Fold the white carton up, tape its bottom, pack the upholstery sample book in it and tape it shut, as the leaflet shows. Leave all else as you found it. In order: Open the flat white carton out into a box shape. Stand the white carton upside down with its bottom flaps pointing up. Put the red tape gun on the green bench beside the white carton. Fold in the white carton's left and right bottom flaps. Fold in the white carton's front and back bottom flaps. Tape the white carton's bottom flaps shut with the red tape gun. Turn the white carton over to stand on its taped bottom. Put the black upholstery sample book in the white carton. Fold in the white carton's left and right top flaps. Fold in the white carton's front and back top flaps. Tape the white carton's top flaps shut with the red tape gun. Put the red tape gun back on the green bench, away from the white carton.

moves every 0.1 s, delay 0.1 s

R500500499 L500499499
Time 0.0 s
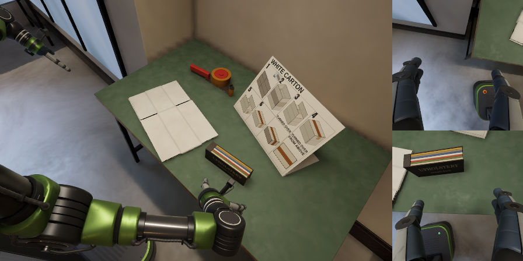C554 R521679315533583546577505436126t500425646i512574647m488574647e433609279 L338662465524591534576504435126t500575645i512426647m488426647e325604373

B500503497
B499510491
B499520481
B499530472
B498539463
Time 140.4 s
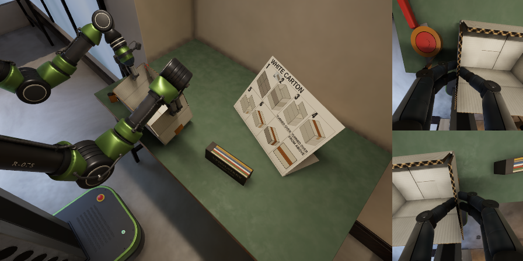C554 R475664395502600501570499429000t500493645i512508647m488508647e428633323 L430664442501600501570500429000t500508644i512492646m488493646e354635400

R511519510486500515500 L511519510486500515500
R509517508488500513500t500508496i500493497m500493497 L509517508488500513500t500493497i500507497m500506498
R505510505492500508500t500501500i500499500m500499500 L504511504492500508500t500499500i500501500m500501500
R501503501t500499500i500501500m500501500 Lt500501500i500499500m500499500
Rt500498500i500503500m500503500 Lt500502500i500497500m500497500
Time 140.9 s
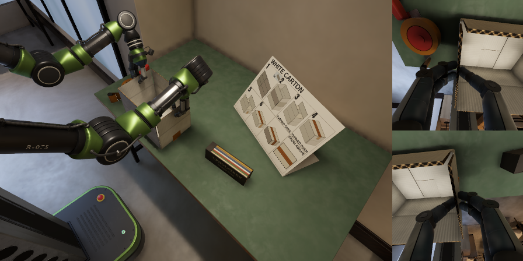C554 R479670398485598485570500429000t500492646i512508647m488509647e438624332 L433671445485598485570500429000t500509645i512492647m488492646e363627408

Rt500497499i500504499m500504499 L498498498t500503499i500496499m500496499
Rt500493500i500507500m500507500 Lt500508500i500492500m500492500
Rt500488500i500510500m500509500 Lt500511500i500490500m500490500
Rt500490500 Lt500508501
Rt500494500 Lt500505501
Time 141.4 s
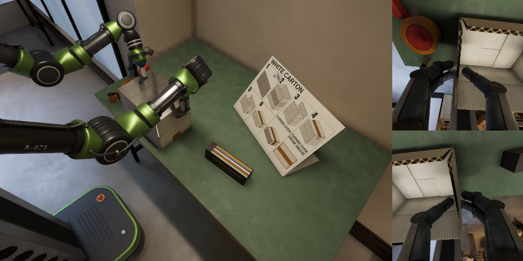C554 R479670398485598485570500429018t500482645i512517647m488517647e438624332 L432670445485598485570500429018t500518644i512483646m488483646e364627409

Lm500497501
Rt500494500i500507500m500507500 Lt500508501i500492501m500491501
Rt500487500i500513500m500513500 L499499499t500513500i500487500m500487500
Li500488500m500488500
hold
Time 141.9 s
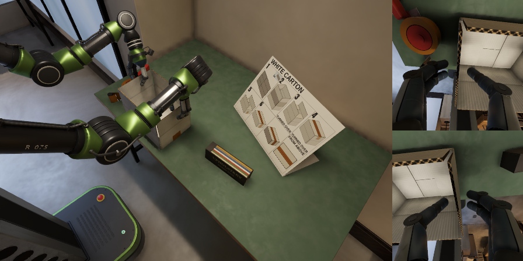C554 R479670398485598485570500429044t500469645i512530647m488529647e438624332 L433670445485598485570500429044t500531645i512470647m488470647e364627409

hold
hold
R499491499 L499491499
R499473499 L499473499
R498460498502500498500 L498460498502500498500
R495459496505500495500 L496459496505500495500
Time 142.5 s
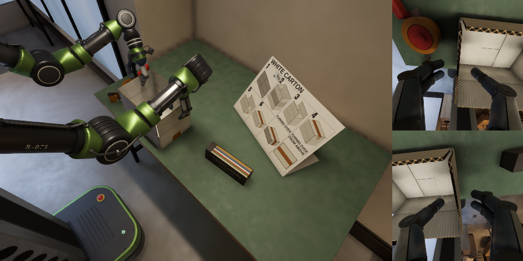C554 R479665398486598485570500429050t500466645i512533647m488533647e438624333 L433666445485598486570500429050t500534645i512467646m488467647e364626409

R492468493509500491500 L493468493509500491500
R490477491512500488500 L490476491511500488500
R489482489513500487500 L489481490513500486500
R489484489514500486500 L489484489514500486500
R489485490514500486500 L489485489514500486500
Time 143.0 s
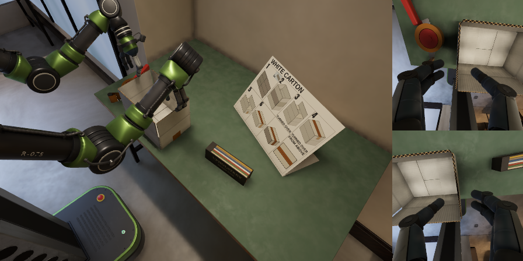C554 R476654396499600499570500429050t500466645i512533647m488533647e432630327 L430654443499600498570500429050t500534645i512467646m488467647e358631404

R489485490514500485500 L489485490514500486500
R489485490514500485500 L489485490514500485500
R489485489514500485500 L489485490514500485500
R490487490512500488500 L490487491512500487500
L494492494508500492500
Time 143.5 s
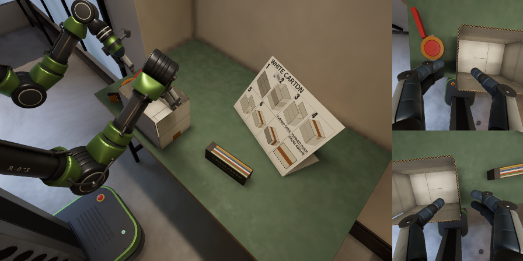C554 R472647391523595522570500429050t500466645i512533647m488533647e419639313 L426647438523595522570500429050t500534645i512467646m488467647e344640391

R497496497503500497500
R500499500
L500500500
hold
R503502497500503501500t500498500i500502500m500502500 L494500502501502498500
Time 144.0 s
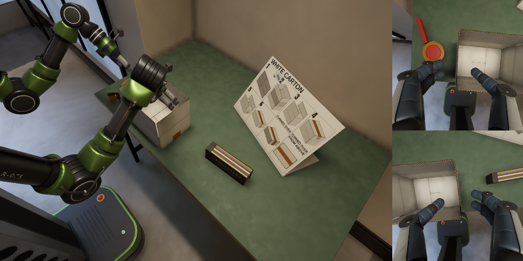C554 R471645391527593526570500429050t500466645i512533647m488533647e417640312 L425646438527593526570500429050t500534645i512467646m488467647e342641389

R512507491499510503500 L485502508505506493500
R521512487497517506500t500497500i500503500m500503500 L477504514508509489500
R526515485496521507500 L473505517511510486500
R528515485496521507500t500497500i500503500m500504500 L472505518512509485500
R528516484497522507500i500503500 L473505518513508485500
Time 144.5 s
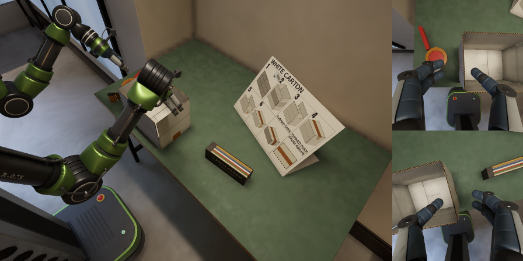C554 R477649387525595519558502418055t500463645i512535647m488535647e419640311 L419647442539587531563499423050t500534645i512467646m488467647e335643385

R528515484497522507500t500496500i500504500m500504500 L477504515511506487500
R529515483497522506500t500497500 L485503509507503492500
R529516483497521506500t500496500i500504500m500504500
R530517483498522506500
R530517483498522506500t500496500i500504500m500504500
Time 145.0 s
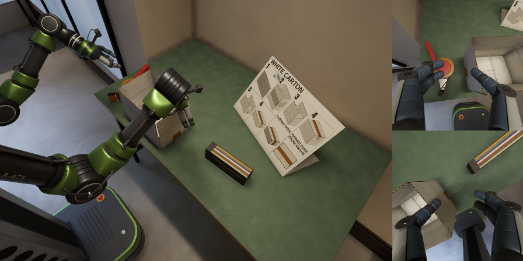C554 R490656380519598507528502404063t500459645i512540647m488540647e423639311 L411648448555574538557500418050t500534645i512467646m488467647e326645378

R530516483498522505500
R530516482498522505500t500496500i500504500m500504500 L499499499
R530516482498522505500
R531517482498522505500t500497500i500504500m500504500
R531517482499522505500
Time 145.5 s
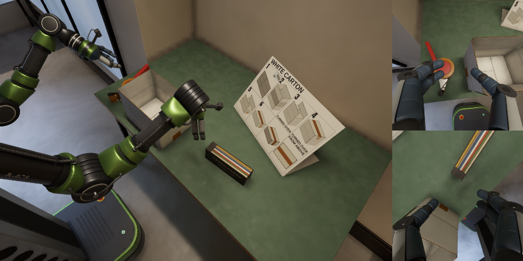C554 R503664373510599499494500400073t500454645i512544647m488544647e428637311 L411648448555574538557500418050t500534645i512467646m488467647e326645378

R531518482499522504500t500496500i500504500m500504500
R531518481499522504500t500497500
R532518481499523503500t500496500i500504500m500504500
R533517481499523503500
R533518480499523503500t500496500i500504500m500504500
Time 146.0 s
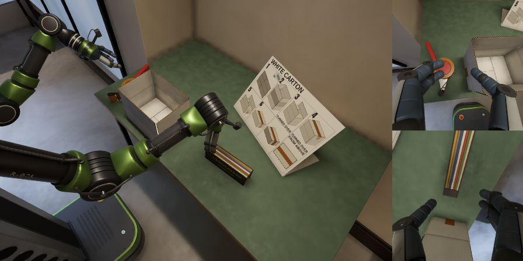C554 R519673364501600495458496409083t500449645i512550647m488550647e437633311 L412648448555574538557500418050t500534645i512467646m488467647e326645378

R533518480500522503500
R528516483500518502500
R517509490500511501500
hold
hold
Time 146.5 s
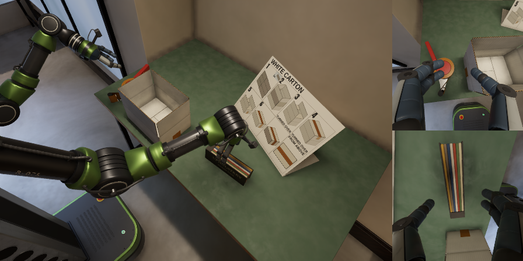C554 R531680358495600495436493423089t500446645i512552647m488553647e443630312 L412648448555574538557500418050t500534645i512467646m488467647e326645378

hold
hold
hold
hold
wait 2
R499516500
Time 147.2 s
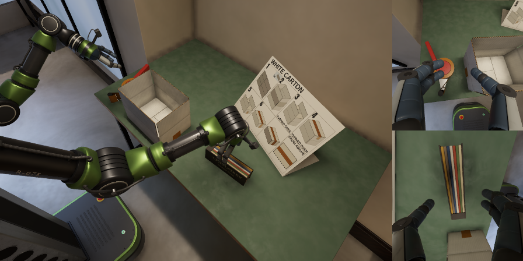C554 R531680358495600495436493424089t500446645i512553647m488553647e443630312 L412648448555574538557500418050t500534645i512467646m488467647e326645378

R499533500
R499544499
R499541499
R499534499
R499526499
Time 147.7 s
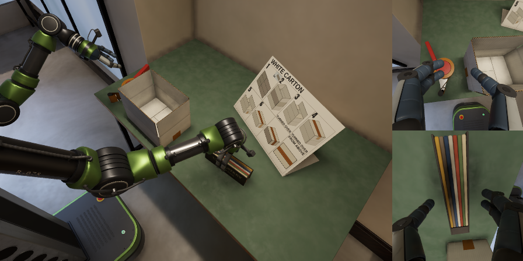C554 R531695358495600494436492424089t500446645i512553647m488553647e444629312 L412648448555574538557500418050t500534645i512467646m488467647e326645378

R499516500
hold
hold
Rt500504500i500496500m500497500
Rt500512500i500488500m500489500
Rt500512500m500489500
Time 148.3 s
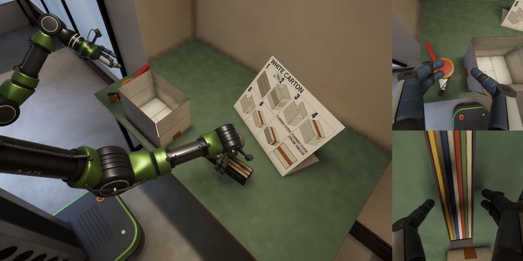C554 R531700358495600495436493424086t500448645i512551647m488551647e444629312 L412648448555574538557500418050t500534645i512467646m488467647e326645378

Rt500512500i500488500m500489500
Rt500512500i500488500m500488500
Rt500512500i500488500m500488500
Rt500512500i500488500m500488500
Rt500511500i500488500m500488500
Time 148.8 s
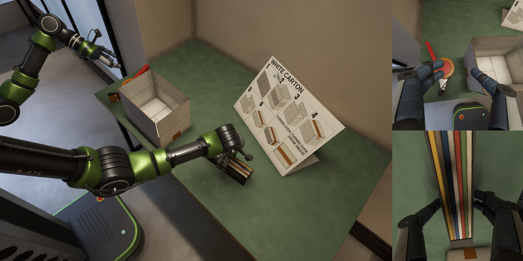C554 R531700358495600495436493424049t500467646i512532647m488533647e444629312 L412648448555574538557500418050t500534645i512467646m488467647e326645378

R499499499t500502499i500499499m500499499
Rt500510497i500493498m500494498
Rt500520493i500486495m500487496
Rt500524492i500482495m500483495
Rt500522492
Rt500523492i500480495m500481495
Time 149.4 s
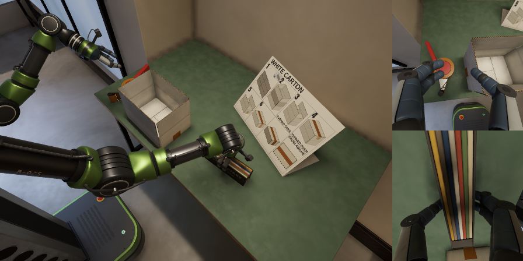C554 R531700358495600495436493424042t500471645i512530646m488530646e444629312 L412648448555574538557500418050t500534645i512467646m488467647e326645378

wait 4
R499496500
R499485500
R499472500
R499462500
R499460499
R499471499
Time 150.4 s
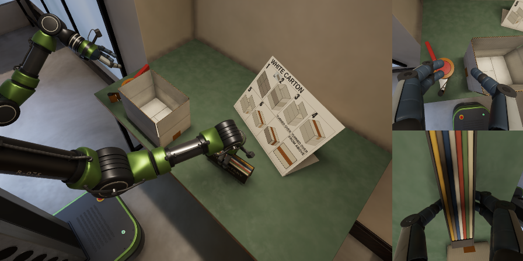C554 R531693358496600495436493424042t500471645i512530647m488530646e443630312 L412648448555574538557500418050t500534645i512467646m488467647e326645378

R499484499
hold
hold
hold
R501493501497494496500
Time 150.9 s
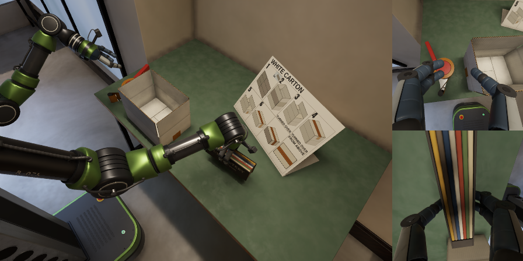C554 R531686357495600495436493424042t500471645i512530647m488530646e443630311 L412648448555574538557500418050t500534645i512467646m488467647e326645378

R504489502494487493500
R505486504492482491500
R506485504491481490500
R506485504491481490500
R507484504491481490500
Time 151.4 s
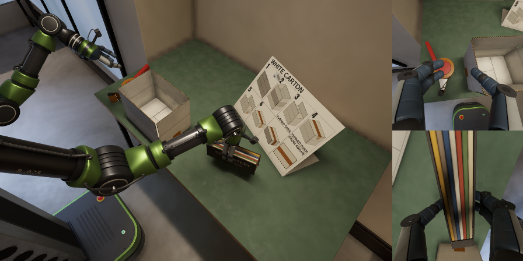C554 R534681359510598484454491411042t500471645i512530647m488530646e442630313 L412648448555574538557500418050t500534645i512467646m488467647e326645378

R506485505491481490500
R506485506491481490500
R506485507491481490500
R507484509491480490500
R506484510491480490500
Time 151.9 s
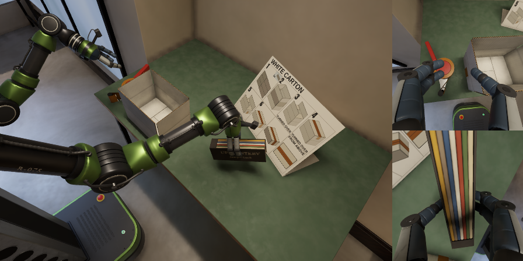C554 R538675361531592477480483404042t500471645i512530647m488530646e441630315 L412648448555574538557500418050t500534645i512467646m488467647e326645378

R506483510491481490500
R506483511491481490500
R505483512491481490500
R505483513491480490500
R505482514491480490500
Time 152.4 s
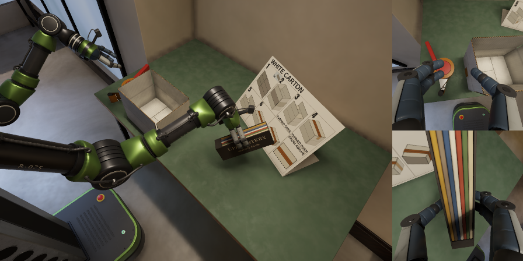C554 R541669366551583477505471405042t500471645i512530647m488530646e440629318 L412648448555574538557500418050t500534645i512467646m488467647e326645378

R504482515491481489500
R503482516491481489500
R502483517491481490500
R502482518491480490500
R501481519491480490500
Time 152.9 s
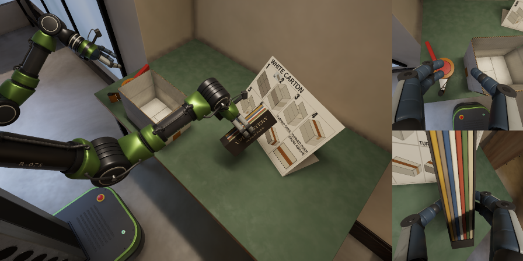C554 R544661374569571485527455415042t500471645i512530647m488530646e439629320 L412648448555574538557500418050t500534645i512467646m488467647e326645378

R500481519492481490500
R499482520492481490500
R498483520492481490500
R497483521491480490500
R496482521491480490500
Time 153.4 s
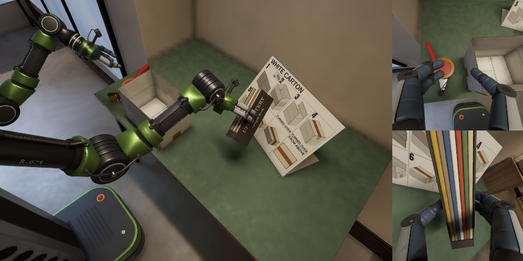C554 R544654383581558499542440432042t500471645i512530647m488530646e438629321 L412648448555574538557500418050t500534645i512467646m488467647e326645378

R495482522491480490500
R493483523491481490500
R492484523492481490500
R492483523492481490500
R491484523492480490500
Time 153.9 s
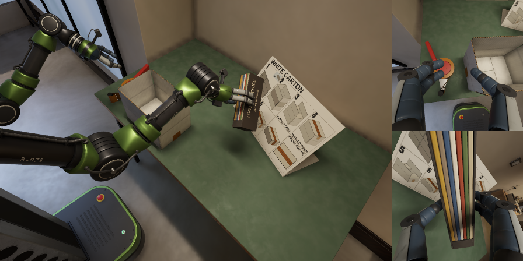C554 R542647394587547517549426454042t500471645i512530647m488530646e437629323 L412648448555574538557500418050t500534645i512467646m488467647e326645378

R489484524491480490500
R488485524491480490500
R487485524491481490500
R485486524492481490500
R484487523492481490500
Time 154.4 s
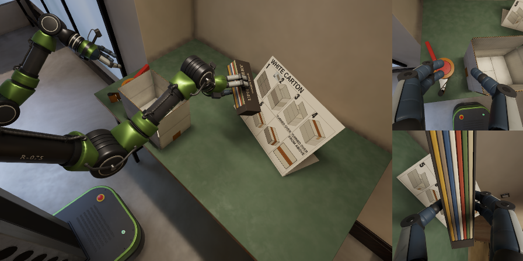C554 R537641405585537538547414480042t500471645i512530647m488530646e435629325 L412648448555574538557500418050t500534645i512467646m488467647e326645378

R483487522492480489500
R482488522491480489500
R481489522491480490500
R481489522492481490500
R480489521492481490500
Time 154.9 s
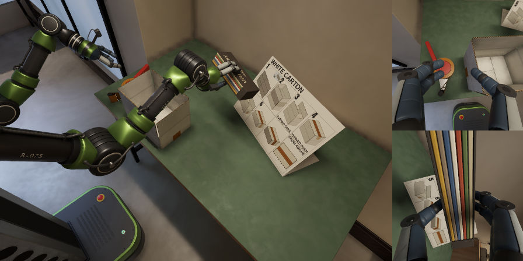C554 R530637415577531556536407502042t500471645i512530647m488530646e434629327 L411648448555574538557500418050t500534645i512467646m488467647e326645378

R478490521492481490500
R477491520491480490500
R477492519491480490500
R476493518491480490500
R475494517492481490500
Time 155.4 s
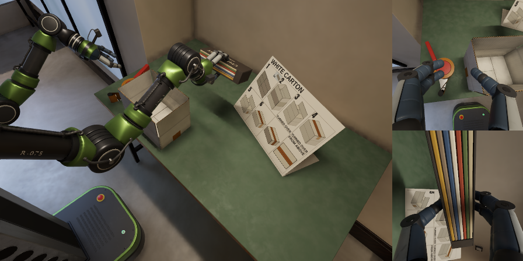C554 R519633425560529574516404525042t500471645i512530647m488530646e432629329 L411648448555574538557500418050t500534645i512467646m488467647e326645378

R475494516492481490500
R476495514492482491500
R482496509494487493500
hold
R497498500500498499500
